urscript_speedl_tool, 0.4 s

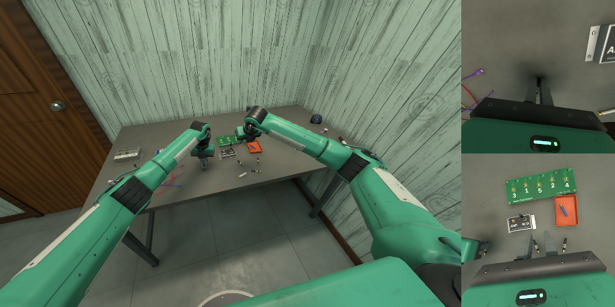R 66 459 626, -14 86 48, 96 0 28, 24. L -138 577 571, -1 100 -8, 100 0 -4, 8. Camera 590, 0 66 75, 100 0 0

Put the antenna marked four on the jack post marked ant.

speedl(in_tool([0.000, 0.000, 0.000, 0.00, 0.00, 0.00]), a=5) # right
rq_move(199) # right
speedl(in_tool([0.000, 0.001, -0.033, 0.00, 0.02, 0.00]), a=5) # left
rq_move(255) # left
